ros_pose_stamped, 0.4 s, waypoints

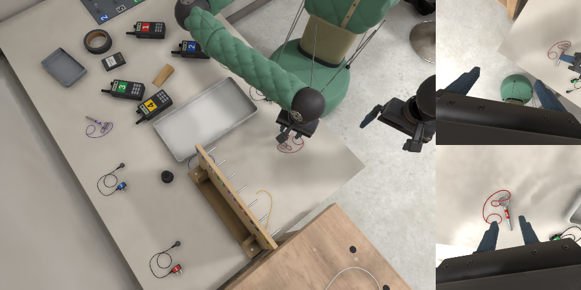R 748 80 49, -7 -1 -100, 7 -100 0, 42. L 696 297 202, 0 0 -100, 0 -100 0, 110. Camera 1172 72 916, -28 -18 -94, -53 85 0
right_pose: {position: {x: 0.7480, y: 0.0801, z: 0.0490}, orientation: {x: 0.999, y: 0.034, z: -0.033, w: 0.003}}
right_gripper: {position: 0.0417}
left_pose: {position: {x: 0.6960, y: 0.2975, z: 0.2016}, orientation: {x: 1.000, y: 0.000, z: -0.001, w: 0.000}}
left_gripper: {position: 0.1100}

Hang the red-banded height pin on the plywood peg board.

right_pose: {position: {x: 0.7460, y: 0.0799, z: 0.0456}, orientation: {x: 0.998, y: 0.036, z: -0.043, w: 0.003}}
left_pose: {position: {x: 0.6962, y: 0.2976, z: 0.2019}, orientation: {x: 1.000, y: 0.000, z: -0.001, w: 0.000}}
